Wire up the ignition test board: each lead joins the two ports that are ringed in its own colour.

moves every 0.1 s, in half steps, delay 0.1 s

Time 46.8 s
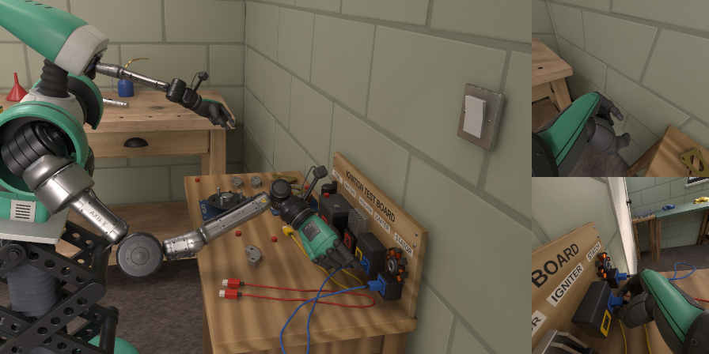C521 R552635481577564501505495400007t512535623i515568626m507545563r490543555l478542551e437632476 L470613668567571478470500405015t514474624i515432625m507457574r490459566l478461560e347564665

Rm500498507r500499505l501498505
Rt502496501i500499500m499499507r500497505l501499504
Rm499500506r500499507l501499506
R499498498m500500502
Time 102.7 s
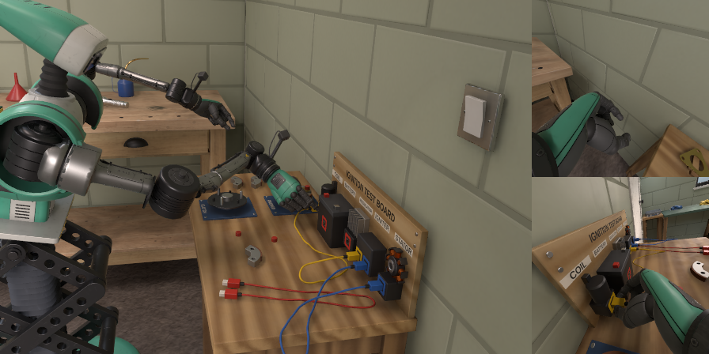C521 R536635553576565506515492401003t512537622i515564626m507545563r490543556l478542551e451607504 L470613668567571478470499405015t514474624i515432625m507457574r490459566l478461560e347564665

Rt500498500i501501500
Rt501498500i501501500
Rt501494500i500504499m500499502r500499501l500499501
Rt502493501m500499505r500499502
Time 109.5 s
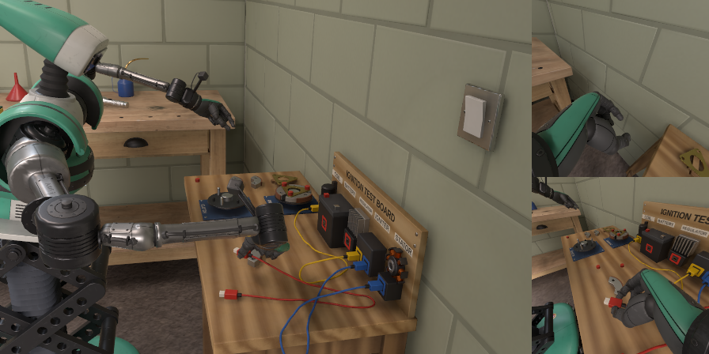C521 R494631484453579538563499578004t515533624i516561625m507544565r490541558l479540553e424592426 L470613668567571478470500405015t514474624i515432625m507457574r490459566l478461560e347564665

R521490546502560499500t503527489i504474488l500501499
R521494546499560498500t504528488i503472487r500501499l500501499
R524496547499560498500r500501499
R524498547499558498500
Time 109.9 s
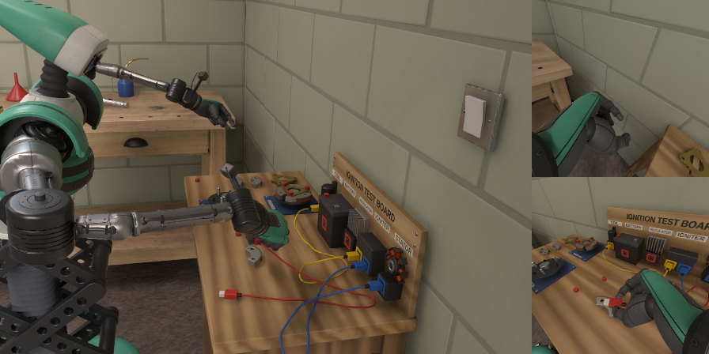C521 R499629494474580554590499544004t514534624i516560625m507545563r490542557l478542551e415588421 L470613668567571478470500405015t514474624i515432625m507457574r490459566l478461560e347564665

R522498548501556497500
R521498546501554497500
R523500545499554498500
R524502544499554498500e534514518
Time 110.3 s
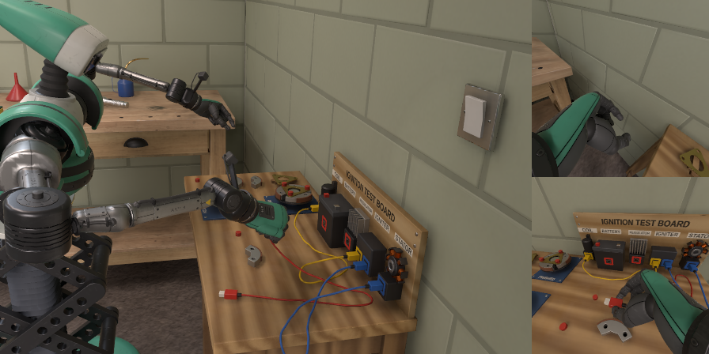C521 R505629504498580560600498506004t515534624i516560625m507545563r490542556l478542551e414587420 L470613668567571478470500405015t514474624i515432625m507457574r490459566l478461560e347564665

R527502544499556498500
R528504546499558498500
R531508547499560498500t505528488r500501499
R533506546499562498500
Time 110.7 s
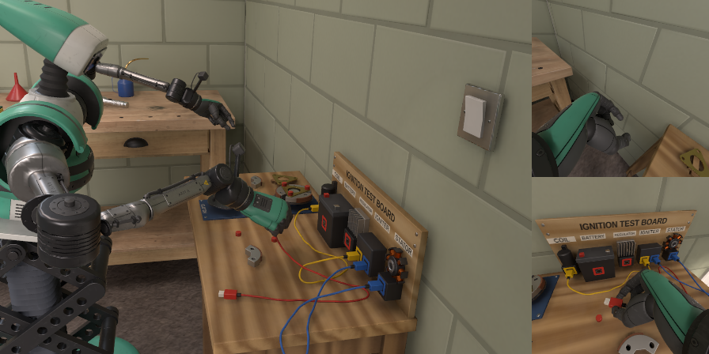C521 R511630514522580556594497466004t515534624i516560625m507545563r490542556l478542551e424592426 L469613668567571478470500405015t514474624i515432625m507457574r490459566l478461560e347564665

R536508543499562498500
R538512542499560498500
R535514539497560499500e571534607
R532516534496562501500e562524612
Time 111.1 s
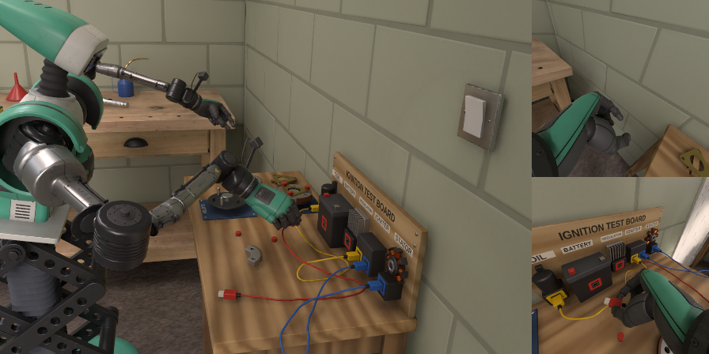C521 R520631523545579541571496430004t515534624i516560625m507545563r490543556l478542551e439602443 L470613668567571478470500405015t514474624i515432625m507457574r490459566l478461560e347564665

R530516528496560501500e550520611
R527514523497556499500e538514607
R520512516498548501500t505524490i505477490m500500499
R514508510498538501500t505522492i504479492
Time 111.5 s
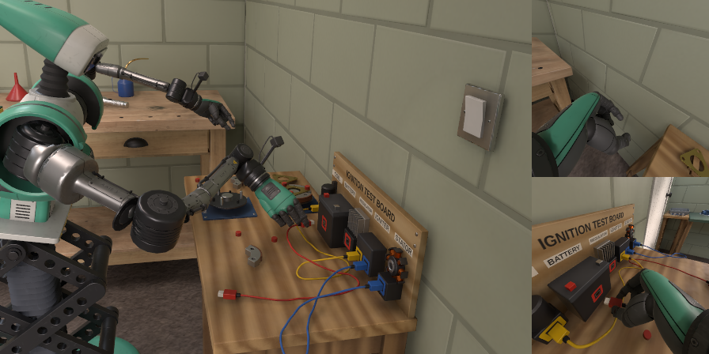C521 R527634528558580519537495407004t516534624i515560625m507545563r490543556l478542551e450606465 L470613668567571478470500405015t514474624i515432625m507457574r490459566l478461560e347564665

R508506504498524501500t504519493i503482493
Rt501512496i502488496
hold
hold
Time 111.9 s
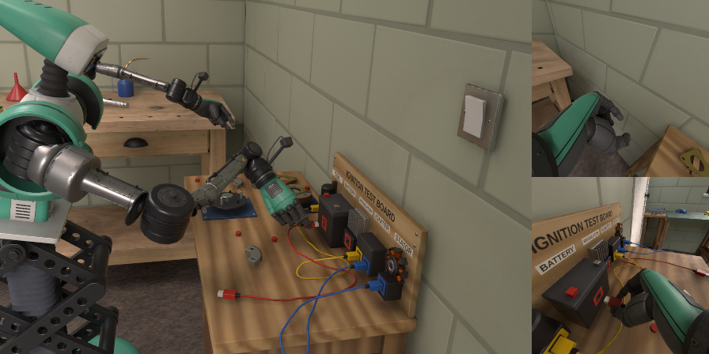C521 R528635528559580510523495403005t518534624i515561625m507545562r490543556l478542551e452607475 L470613668567571478470499405015t514474624i515432625m507457574r490459566l478461560e347564665

hold
R500500500500502500500
R502498499
R506496501501500497500
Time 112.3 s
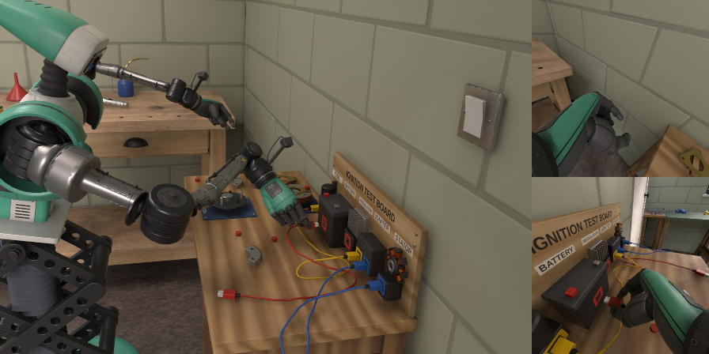C521 R528635528559580509522495403005t518533624i515561625m507545562r490543556l478542551e452607476 L470613668567571478470499405015t514474624i515432625m507457574r490459566l478461560e347564665

R511494502499500496500
R514496503
R514498503t499512496i502487495
R512500504
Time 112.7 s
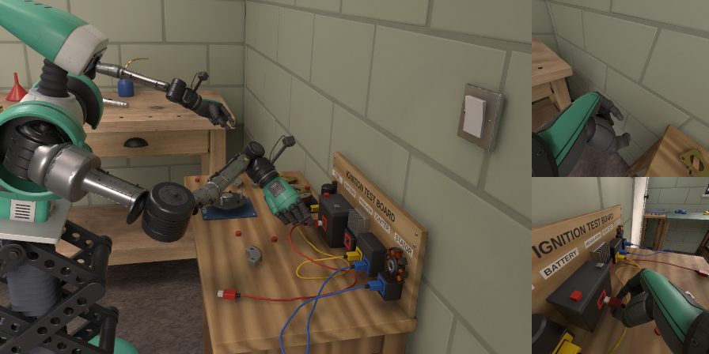C521 R531635528561579509522494403005t517533624i515561625m507545562r490543556l478542551e453607477 L470613668567571478470500405015t514474624i515432625m507457574r490459566l478461560e347564665

R509498503
R507498500
R504500499
R503500501
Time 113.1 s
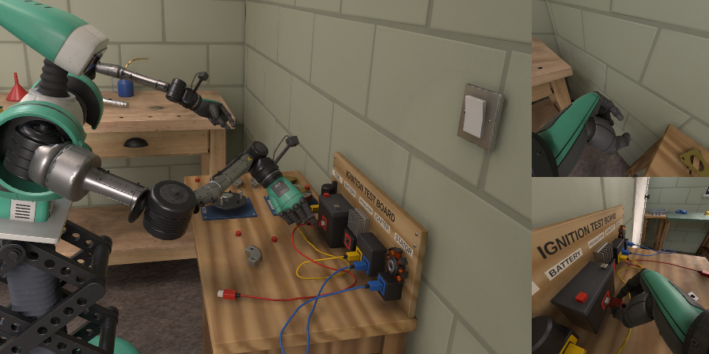C521 R533635529561579509522494403005t516533624i515561625m507545562r490543556l478542551e453606478 L470613668567571478470500405015t514474624i515432625m507457574r490459566l478461560e347564665

hold
Rt502514496i502485495
Rt503517495i503482494
R501500502501500497500t503521493i504478492
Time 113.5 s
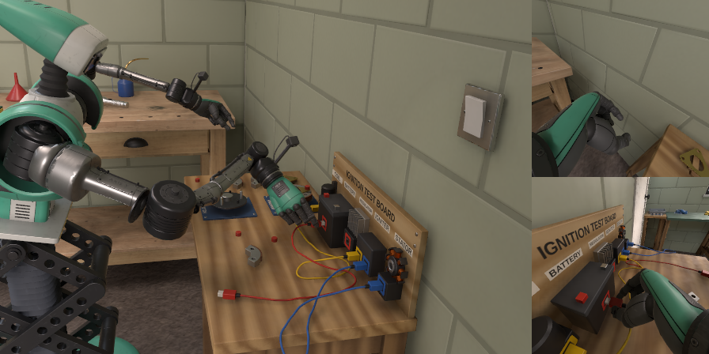C521 R533635529561579509522494403005t516534624i515561625m507545562r490543556l478542551e453606478 L469613668567571478470500405015t514474624i515432625m507457574r490459566l478461560e347564665

R502502503502504492500t503524491i504476490
R505504504502506492500t503526489i505473487
R509502506500506500500t503526489i502470486
R511496509499506510500t504525489i498470485
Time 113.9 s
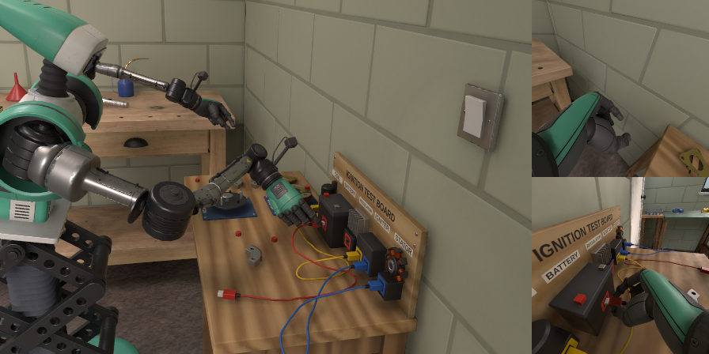C521 R533635528564577507519494402003t515536624i521562626m507545562r490543556l478542551e453607479 L469613667567571478470500405015t514474624i515432625m507457574r490459566l478461560e347564665

R513496508498504518500i503471486
R513496508498504518500
R510502508499504503500t508525489i505471487
R506506506501502490500
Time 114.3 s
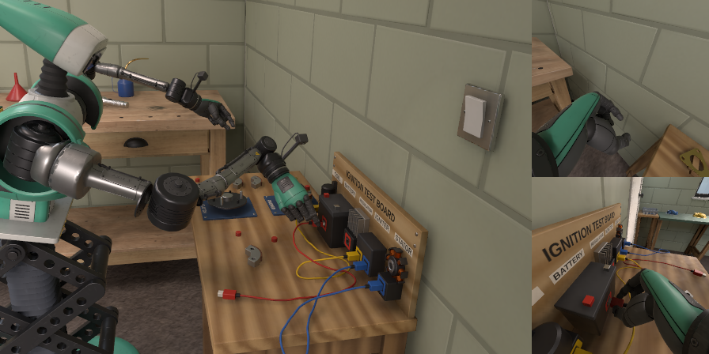C521 R534634530556583504515495401003t514535624i515562625m507545562r490543556l478542551e454605485 L469613668567571478470500405015t514474624i515432625m507457574r490459566l478461560e347564665

R507508503502500489500
hold
R507504503
hold
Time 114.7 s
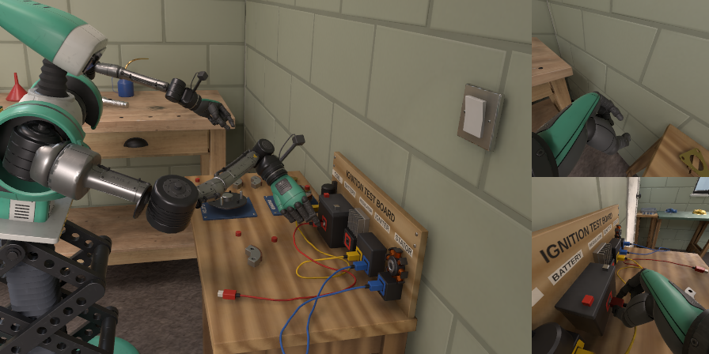C521 R534634530561579504514494401003t515535623i516562625m507545562r490543556l478542551e453606484 L469613667567571478470500405015t514474624i515432625m507457574r490459566l478461560e347564665

R507506503499500496500
R504512502502500482500e497506488
R504514502502498474500
R508504502501498497500
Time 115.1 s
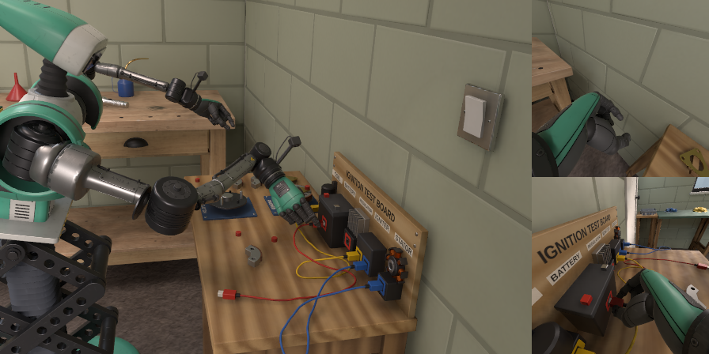C521 R534635530567574504513494401003t515535623i516562625m507545562r490543556l478542551e453607483 L469613668567571478470500405015t514474624i515432625m507457574r490459566l478461560e347564665

R514494503497500528500
R519488504495500544500
R517488503497500538500t507525489
R509498503501498504500
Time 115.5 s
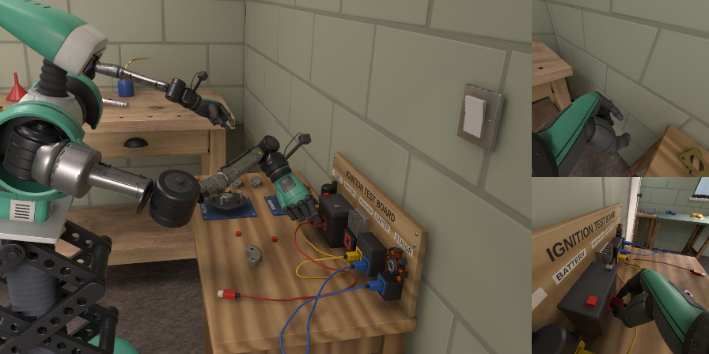C521 R535634530552585503514495401003t514535623i515562625m507545562r490543556l478542551e454604487 L469613668567571478470500405015t514474624i515432625m507457574r490459566l478461560e347564665

R501510502503498472500
R498518501505500453500e490530463
R501518502506500458500
R508506502501500494500
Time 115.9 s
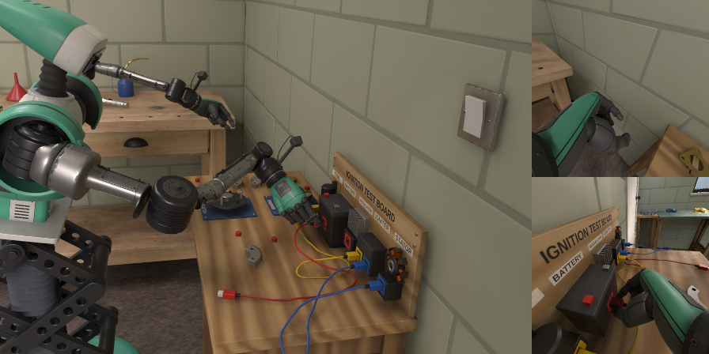C521 R535635530568574504513494401003t515535623i516562625m507545562r490543556l478542551e453606484 L469613667567571478470500405015t514474624i515432625m507457574r490459566l478461560e347564665

R515494504497500531500
R519486504494500549500
R518488505497498543500t508525490
R511498505501498504500
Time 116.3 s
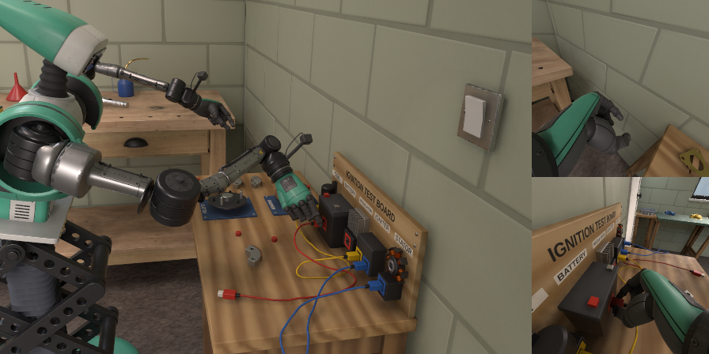C521 R536634530551586502514494401003t513535623i515562625m507545562r490543556l478542551e454604487 L469613667567571478470500405015t514474624i515432625m507457574r490459566l478461560e347564665

R502508503502498467500e494518473
R501518502506498451500e491530461
R504520502506500458500t511525490e490526471
R511508505501500494500
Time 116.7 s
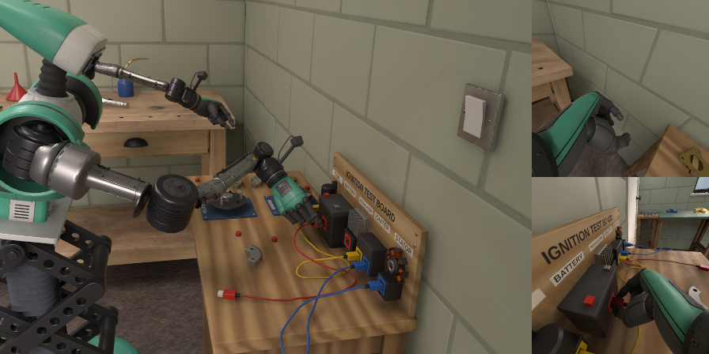C521 R535635530570572504513493401003t515536623i516562626m507545562r490543556l478542551e453607483 L469613667568570478470500405015t514474624i515432625m507457574r490459566l478461560e347564665

R518496505497500531500
R523488506496500548500
R523488506497498543500t504526489
R515498504501498504500
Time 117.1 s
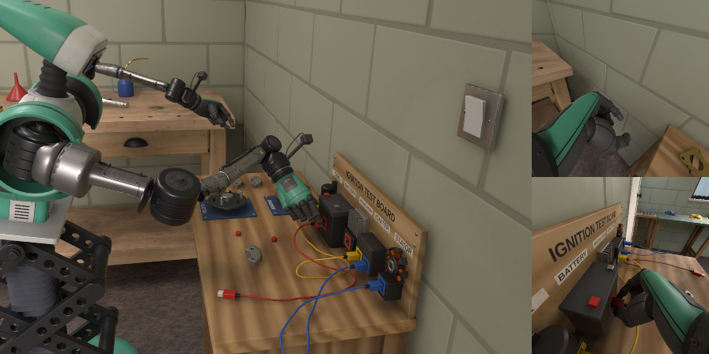C521 R536634530551586502514494401003t513535624i515562625m507545562r490543556l478542551e455603488 L469613667568571478470500405015t514474624i515432625m507457574r490459566l478461560e347564665

R507508503503498469500
R504514502505498456500
R505516504505498463500e492520477
R508514504503500479500e495508489
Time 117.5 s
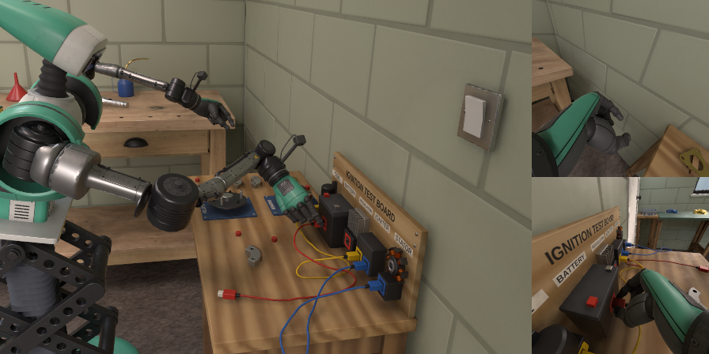C521 R536634530565576504514494401003t511536623i515562626m507545562r490543556l478542551e454606485 L469612667568570478470500405015t514474624i515432625m507457574r490459566l478461560e347564665

hold
hold
R512510504500498500500
hold
R506504501500500500500
